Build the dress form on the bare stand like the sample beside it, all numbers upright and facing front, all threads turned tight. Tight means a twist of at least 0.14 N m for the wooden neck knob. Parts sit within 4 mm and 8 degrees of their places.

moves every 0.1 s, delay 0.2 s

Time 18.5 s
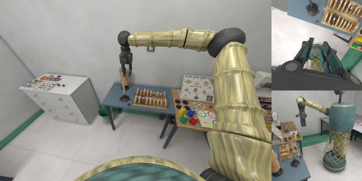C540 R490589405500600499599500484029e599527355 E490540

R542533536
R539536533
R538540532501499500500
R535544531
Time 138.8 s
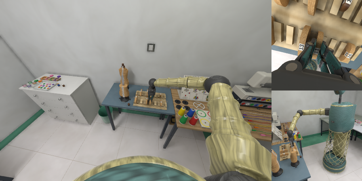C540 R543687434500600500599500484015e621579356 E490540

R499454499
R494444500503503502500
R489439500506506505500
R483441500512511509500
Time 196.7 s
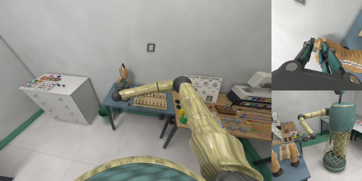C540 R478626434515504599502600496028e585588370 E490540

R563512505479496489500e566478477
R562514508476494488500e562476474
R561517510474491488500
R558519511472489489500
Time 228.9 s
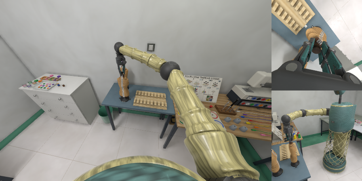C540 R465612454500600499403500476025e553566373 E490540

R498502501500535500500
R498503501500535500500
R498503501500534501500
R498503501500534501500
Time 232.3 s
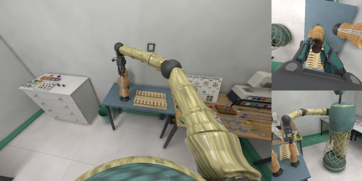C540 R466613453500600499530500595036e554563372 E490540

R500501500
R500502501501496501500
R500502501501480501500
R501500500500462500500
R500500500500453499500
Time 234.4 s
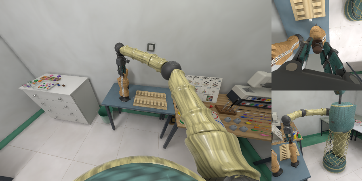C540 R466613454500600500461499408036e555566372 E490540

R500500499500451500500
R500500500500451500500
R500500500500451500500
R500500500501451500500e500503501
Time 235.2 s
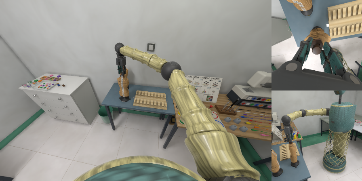C540 R466613453499600500590500456036e555566372 E490540

R499500500500451500500
R500500500501458500500
R500500500501477500500
R500499499500494500500
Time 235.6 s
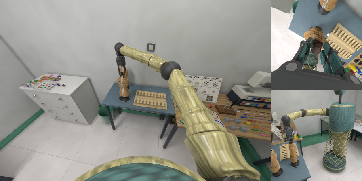C540 R466613454500600500596500528036e555566372 E490540

hold
R500500500500500500483
R500500500500500500500
hold
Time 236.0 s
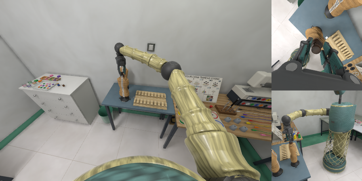C540 R466613453500600500592500540036e555566372 E490540

hold
hold
hold
R501499500500508500500e501502500
R501499500500527500500
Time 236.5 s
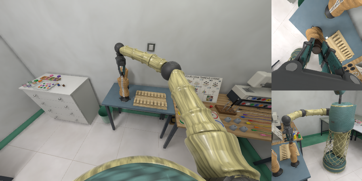C540 R466613453500600500592500540024e555566372 E490540

R501499501500543500500
R501499501500549500500
R500499501500550500500
R500499501500551500500e498502501
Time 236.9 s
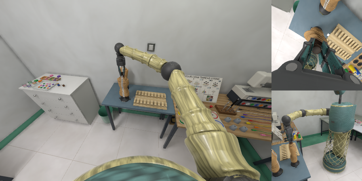C540 R466613453500600500600500495024e555566373 E490540

R500499501500551500500
R500499501500550500500
R500499501500550500500
R500499501500550500500
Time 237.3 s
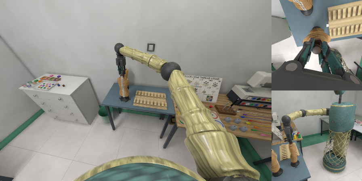C540 R466614453500600500569500428024e555567373 E490540

R500499501500550500500
R500499501500550500500
R500499502500550500500
R500499502500550500500e500502499
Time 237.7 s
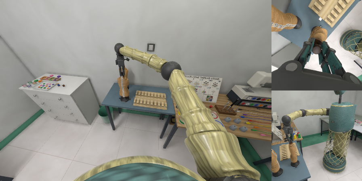C540 R466614453500600500500500400024e555566373 E490540

R500499502500550501500
R500499502500550501500
R500499502500551500500
R500499502500550500500
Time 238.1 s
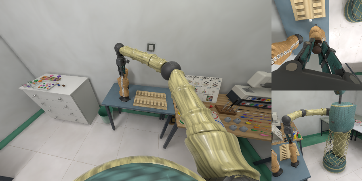C540 R466614453500600499432499427024e555566373 E490540

R500499502501550500500
R500499502501550500500
R500499502500550500500
R500499502500550500500e499500500
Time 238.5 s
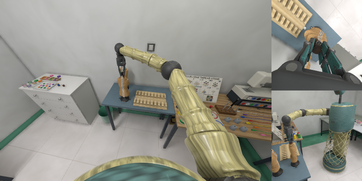C540 R466614453500600500400500494024e555565373 E490540

R501499502500550500500
R501499502500550500500
R501499502500550500500
R500499502500551499500
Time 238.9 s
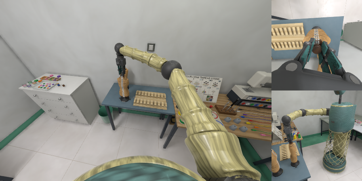C540 R466613453499600499423500564024e555564372 E490540

R500499502500550499500e499501499
R501499502500550500500
R501498502500550500500
R501498502500535500500
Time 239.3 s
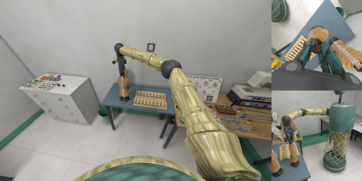C540 R466614453500600500488500599024e555564372 E490540

R501498502500515500500
hold
hold
R500500500
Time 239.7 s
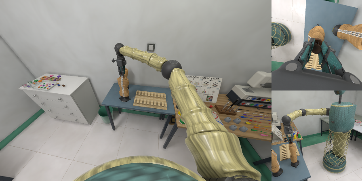C540 R466614453500600500529500596024e555564372 E490540

hold
hold
hold
R500500500500500500512
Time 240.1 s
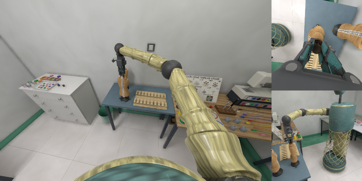C540 R466614453500600500529500596024e555564372 E490540

hold
hold
hold
hold
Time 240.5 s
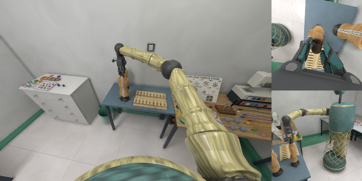C540 R466614453500600500529500596036e555564372 E490540

R500499500
R500498500500496500500
R500498499500479500500
R500499499500461500500
R500500500501452500500
R499500500501451500500
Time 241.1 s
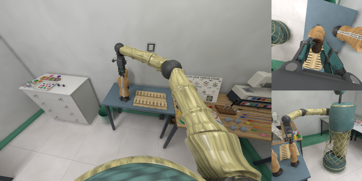C540 R466613453500600500507500600036e555564372 E490540

R500500499500450500500
R500499499500451500500
R500499500500451500500
R500500500501450500500e500504501
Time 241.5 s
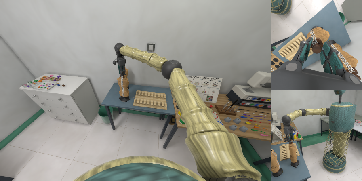C540 R466614453500600500437500578036e555564372 E490540

R499500500501450500500
R500500500500451500500
R500499499500451499500
R499500499501451500500
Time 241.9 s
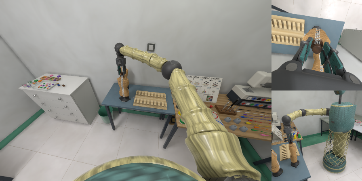C540 R466613453499600500401499513036e555564372 E490540

R499500500500451500500
R501500500500451500500
R500500500500451500500e501505500
R500500500501451500500
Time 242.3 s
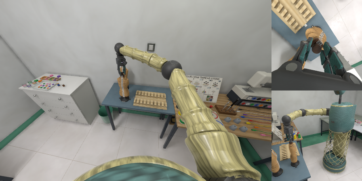C540 R466613453500600500419500441036e555564372 E490540

R499500499500451500500
R500499500500450500500
R499499500500450500500
R500500500501451500500
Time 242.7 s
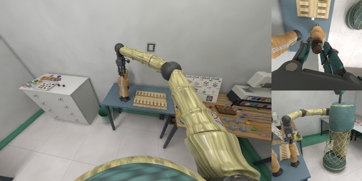C540 R466614453500600500481500402036e555566372 E490540

R500500499501451500500
R500499499500451500500
R499499500500451500500e497503501
R499500500500451500500
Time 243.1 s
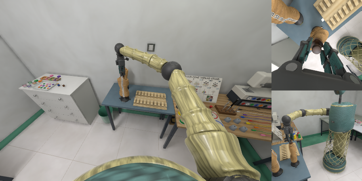C540 R466614453500600500554500416036e555566372 E490540

R500501500500451499500
R500500500501451500500
R500499499501451500500
R500499499500450500500
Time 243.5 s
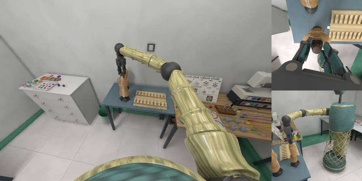C540 R466614453500600500597500475036e555567372 E490540

R500499500500460500500
R500500500500480500500
R500500500
hold
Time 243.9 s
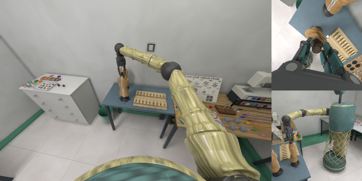C540 R466614453500600500592501538036e555566372 E490540

R499500500500500500483
hold
hold
hold
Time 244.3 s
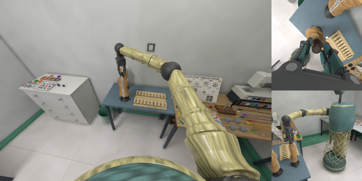C540 R466614453499600500592501540024e555566373 E490540

R500499499500510500500
R500499499500530500494e501502500
R500499499500544500500
R500499499500548500500
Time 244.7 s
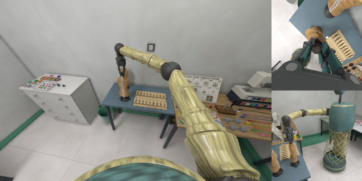C540 R466614453500600500596501528024e555567372 E490540

R500499499500549500500
R500499499500550500500
R500499499499549500500e499502500
R500499499499549500500
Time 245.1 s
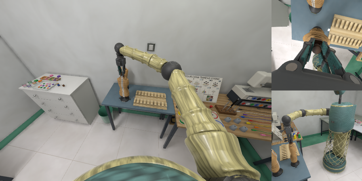C540 R466613453500600500590500456024e555565372 E490540

R500499499500549500500
R500499500500549500500
R500499500499550500500
R500499500500550500500
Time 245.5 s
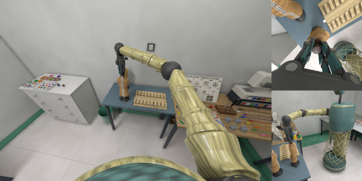C540 R466613453500600500535500407024e555566372 E490540

R500499500500549500500e499501501
R500499500500549500500
R500499500500550500500
R500499500500550500500
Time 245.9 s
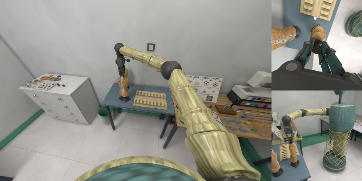C540 R466614453500600500462500408024e555566372 E490540

R500499500500549500500
R500499500500549501500
R500499500500549501500
R500499500500550500500e498501501
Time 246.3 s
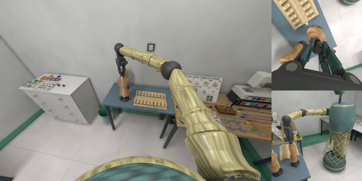C540 R466614453500600500409500459024e555565372 E490540

R500499500500550500500
R500499500500549500500
R500499500500549500500
R500499500500549500500
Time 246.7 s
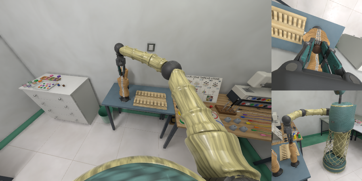C540 R466614453500600500406500533024e555565372 E490540

R500499500500550500500
R501499500500550500500
R501499500500549501500e501500501
R501499500500549501500
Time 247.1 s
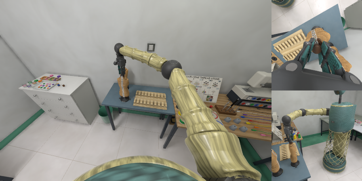C540 R466614453500600500455500589024e555563372 E490540

R501499500500549500500
R500499500500532500500
R500499500500512500500
hold
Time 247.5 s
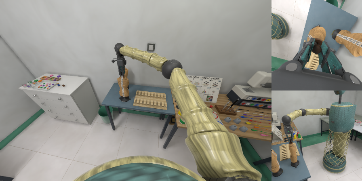C540 R466614453500600500524500597024e555563372 E490540

hold
R501499500500500500512
hold
hold
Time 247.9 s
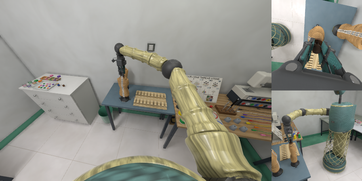C540 R466614453500600500529500596024e555563372 E490540

R499499499
R499500499500492500500
R499500499500473500500
R500500500500457500500e499506501
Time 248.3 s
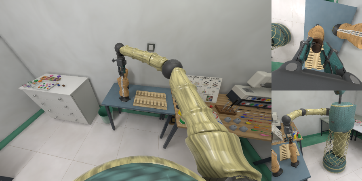C540 R466613453500600500527500596036e555563372 E490540

R500499500500451500500
R500500500500451499500
R499500499501451499500
R499500499501450500500
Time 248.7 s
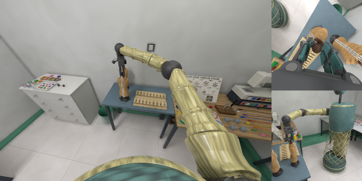C540 R466614453500600500464500593036e555564372 E490540

R500499500500451500500
R501500500500451500500
R500500500500450500500
R500500500500451500500
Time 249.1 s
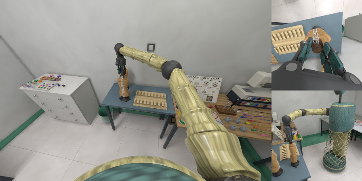C540 R466614453500600500406500535036e555564372 E490540

R499499499500451500500e500504500
R499500499500451500500
R500500500500451500500
R500500500501450500500
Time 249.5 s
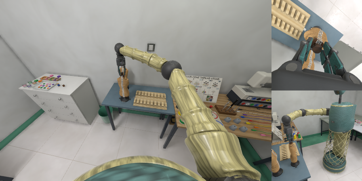C540 R466613453500600500405500470036e555565372 E490540

R500500499501450500500
R500500499500451500500
R499499500500451500500
R499500500500451500500e499503500
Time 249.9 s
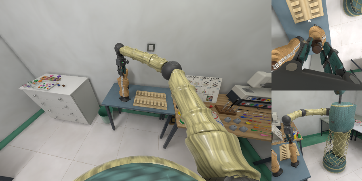C540 R466614453500600500452500413036e555565372 E490540

R500500500500451500500
R500500500500450500500
R500499500501450500500
R499499499501451500500
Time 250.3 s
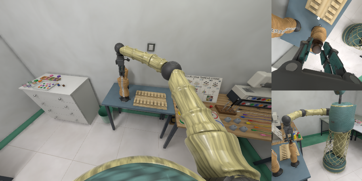C540 R466613453500600500525500403036e555566372 E490540

R500499499500451500500
R500500500500451499500e497504501
R500500500500451499500
R499500500500451500500
